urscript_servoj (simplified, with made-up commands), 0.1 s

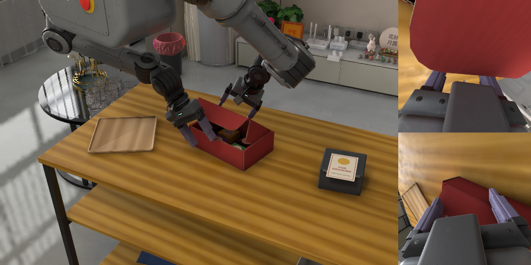R joints 39 16 -68 64 -52 -16 87, 454 18 99, 0 50 -86, 41 -79 -46, 94. L joints 7 32 -66 104 -23 -42 114, 256 -18 99, 17 -49 -85, 28 -81 52, 64. Torso joints 646. Base. Camera -628 -902 933, 59 60 -54, 69 -72 -4
right: servoj([0.6862, 0.2838, -1.1819, 1.1185, -0.9143, -0.2716, 1.5218])
right: rq_move(0)
left: servoj([0.1284, 0.5501, -1.1580, 1.8159, -0.4035, -0.7347, 1.9935])
left: rq_move(83)
set_torso([0.646])
set_base([0.000, 0.000, 0.0000])

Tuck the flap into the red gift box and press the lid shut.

right: servoj([0.6927, 0.2800, -1.1864, 1.1159, -0.9173, -0.2783, 1.5197])
left: servoj([0.1358, 0.5817, -1.1616, 1.9219, -0.4520, -0.8030, 2.0457])
left: rq_move(84)
set_base([0.000, 0.000, -0.0002])
